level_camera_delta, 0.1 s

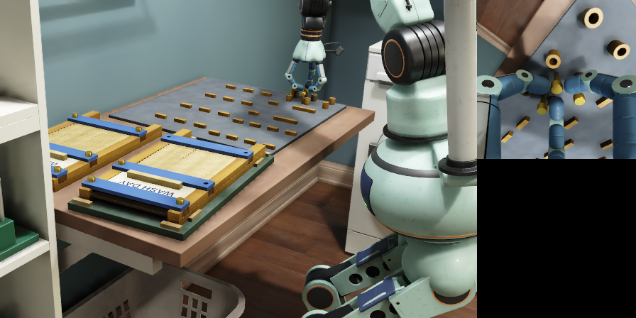R 219 507 1799, 0 100 0, -33 0 -95, 19, tips 0 -17 133, 15 9 133, -15 9 133. Base. Camera 550, 2 38 93, 100 -4 0

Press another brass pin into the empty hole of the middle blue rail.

R500502500500500500490t500505500i496497500m504497500 B500500500
